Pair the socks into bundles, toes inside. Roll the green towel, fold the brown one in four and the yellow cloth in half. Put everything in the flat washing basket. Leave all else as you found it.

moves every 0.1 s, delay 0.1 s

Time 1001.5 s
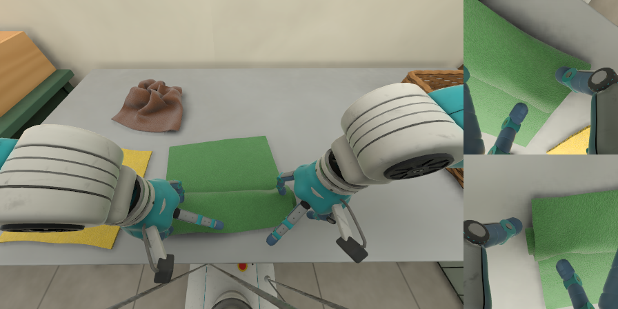C555 R533582280492600504422491562052t500467623i596500609m500533623r405500609e608511274 L471583274511598515478517404043t500528623i594500610m500472623r408500612e394526258 E500554

R513499501498483496500t500499500e503485510
R513499501498483496500t500499500
R513498501499483496500t500499500m500501500
R512498501499483496500t500499500m500501500
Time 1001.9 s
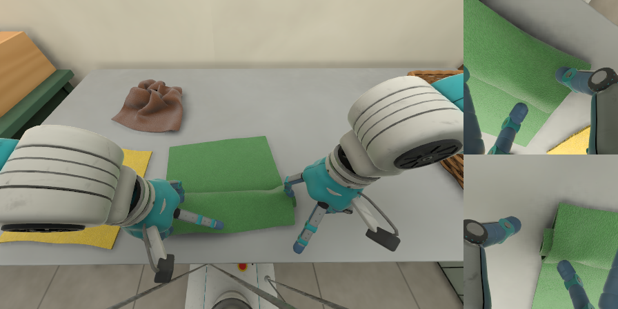C555 R539582281497600501408497540055t500466623i596500609m500534623r405500609e609506278 L471583274511598515478517404043t500528623i594500610m500472623r408500612e394526258 E500554

R512499501499483497500
R512500501500483499500
R512501500500483500500
R512501500500483500500t500499500m500501500
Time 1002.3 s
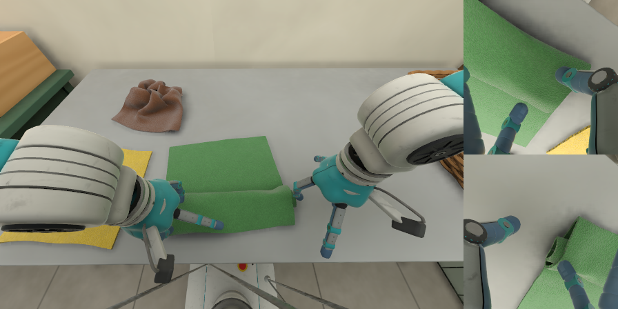C555 R543582281500600500402500518056t500465623i596500609m500535623r405500609e610502279 L471583274511598515478517404043t500528623i594500610m500472623r408500612e394526258 E500554

R512501501500483500500
R511502501500483500500
R512503501500483500500
R512504501500483500500
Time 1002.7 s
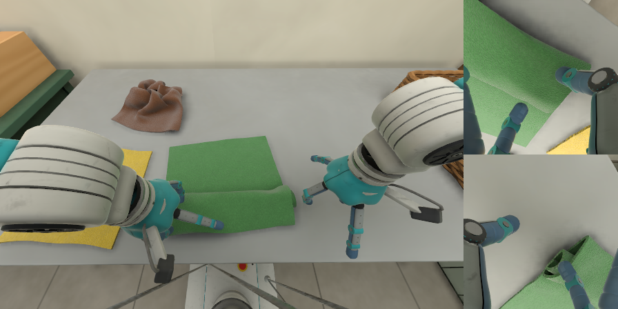C555 R549584282500600500401500489058t500465623i596500609m500535623r405500609e614497279 L471583274511598515478517404043t500528623i594500610m500472623r408500612e394526258 E500554

R511505501500483500500
R510505500500483500500t500499500m500501500
R510505501500483500500
R511506501500483500500
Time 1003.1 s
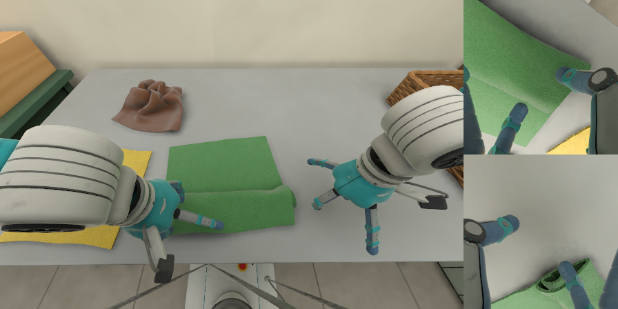C555 R554586283499600500407499464059t500464623i596500609m500536623r405500609e615494280 L471583274511598515478517404043t500528623i594500610m500472623r408500612e394526258 E500554

R511506500500483500500
R510506501500483500500
R506504500500488500500
hold
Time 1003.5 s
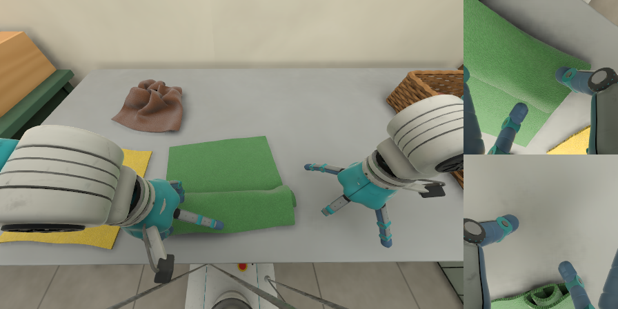C555 R557589283499600500417499445059t500464623i596500609m500536623r405500609e616493280 L471583274511598515478517404043t500528623i594500610m500472623r408500612e394526258 E500554

hold
R495495500500507500500e496500503
R490492500500514500500
R487491500500517500500
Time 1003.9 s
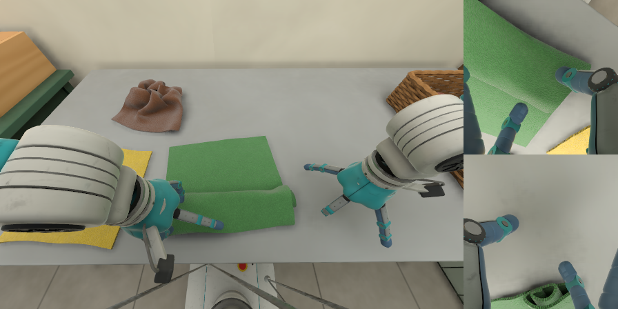C555 R556588283499600500412499452059t500464623i596500609m500536623r405500609e615493281 L471583274510598515478517404043t500528623i594500610m500472623r408500612e394526258 E500554

R487492499500517500500
R487492499500517500500
R488493500500516500500
R488493500500516500500
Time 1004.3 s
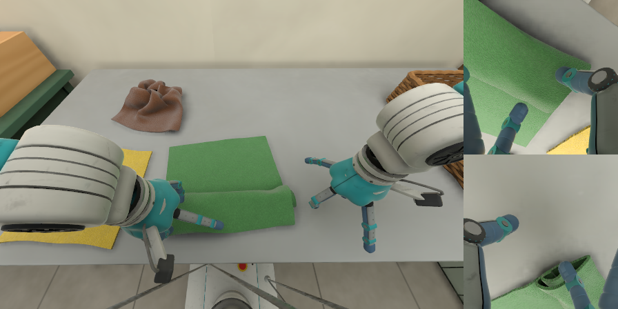C555 R551585283499600500404499472059t500464623i596500609m500536623r405500609e614495281 L471583274511598515478517404043t500528623i594500610m500472623r408500612e394526258 E500554

R488493500500517500500
R488494500500517500500
R488495500500516500500
R488495501500516500500
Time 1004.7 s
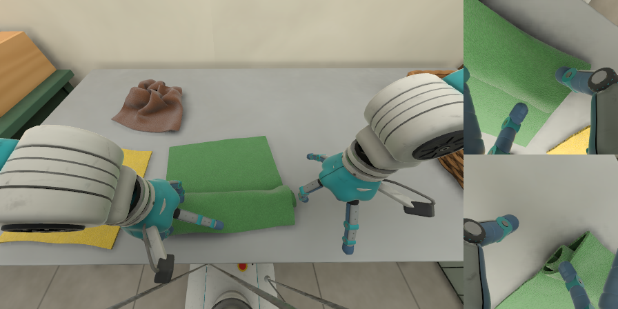C555 R545583283500600500400500500059t500464623i596500609m500536623r405500609e611499281 L471583274511598515478517404043t500528623i594500610m500472623r408500612e394526258 E500554

R488496501500516500500
R489496501501516499500
R489497501501516500500
R488498500500517500500
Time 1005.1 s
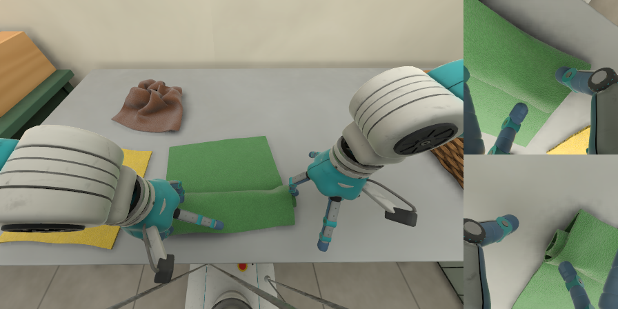C555 R540582284500600500403500524059t500464623i596500609m500536623r405500609e608503280 L471583274511598515478517404043t500528623i594500610m500472623r408500612e394526258 E500554

R488498500500517500500 Lt500502500m500498500
R488498501500516501500 L500499501499501501500
R488499502500515501500t500499500m500501500 L500499502498502501500t500504500m500497500
R487499502500515502500 L501499505497502501500
